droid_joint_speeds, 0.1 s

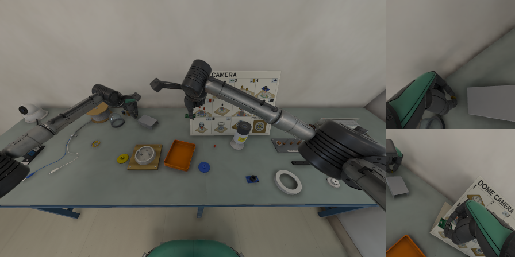R joints 83 20 -67 97 36 -91 64, 594 7 844, 1 0 -100, 100 0 1, 5, tips 16 33 124, 16 62 125, 6 44 66, -10 42 59, -22 41 53. L joints 75 42 -62 65 53 -53 24, 720 305 725, 0 0 -100, -100 -1 0, 0, tips 15 -34 124, 16 -55 125, 6 -44 72, -10 -40 64, -22 -39 58. Torso joints 144. Base. Head 0 32. Camera 202 0 1179, 68 0 -74, 0 -100 0

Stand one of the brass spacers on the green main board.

[0.00, 0.00, 0.00, 0.00, 0.00, 0.00, 0.00, 1.00, 0.000, 0.000, 0.000, 0.000, 0.000, 0.000, 0.000, 0.000, 0.000, 0.000, 0.000, 0.000, 0.000, 0.000, 0.000, 0.12, 0.06, 0.06, 0.20, 0.01, -0.25, 0.06, 1.00, 0.000, 0.000, 0.000, 0.000, 0.000, 0.000, 0.000, 0.000, 0.000, 0.000, 0.000, 0.000, 0.000, 0.000, 0.000, 0.000, 0.000, 0.000, 0.00, 0.00, 0.00]
